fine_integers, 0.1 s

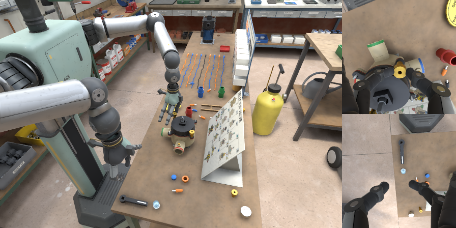R 453 -299 292, 1 0 -100, -1 100 0, 36, tips 0 -28 145, 23 99 133, 0 26 147, -23 101 131. L 517 173 157, 0 -1 -100, 38 92 -1, 19, tips 0 21 144, 23 -98 133, 0 -16 145, -23 -98 133. Base. Camera 722 -619 857, -21 73 -65, 97 23 -5
45328,-29898,29178,-205,31358,67,3626,0,-2789,14485,2303,9867,13265,0,2606,14673,-2303,10095,13072,51713,17310,15706,-6116,-30778,102,1912,0,2091,14381,2303,-9835,13284,0,-1591,14454,-2303,-9793,13303,0,0,0

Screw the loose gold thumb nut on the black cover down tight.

45299,-29916,29144,-205,31361,68,3605,0,-2758,14482,2303,10281,12863,0,2671,14669,-2303,10318,12853,51742,17215,15838,-13882,-28167,206,412,0,178,13646,2303,-9241,13779,0,978,13260,-2303,-9203,13798,3,-1,-3
